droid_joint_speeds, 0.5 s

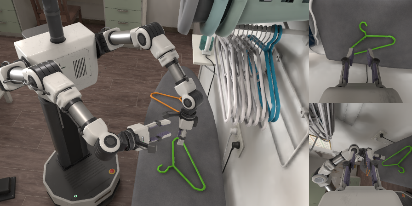R joints 125 -7 55 88 -74 -46, 735 36 1347, 15 97 -19, 43 -24 -87, 30. L joints 124 0 71 12 -53 37, 680 215 1098, 3 -16 -99, -69 71 -14, 36. Torso joints 777. Camera 1129 -423 2043, -51 51 -69, 66 74 6

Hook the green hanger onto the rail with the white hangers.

[0.00, 0.00, 0.00, 0.00, 0.00, 0.00, 0.68, -0.29, -0.05, -0.26, -0.15, -0.02, -0.58, 0.63, 0.000]
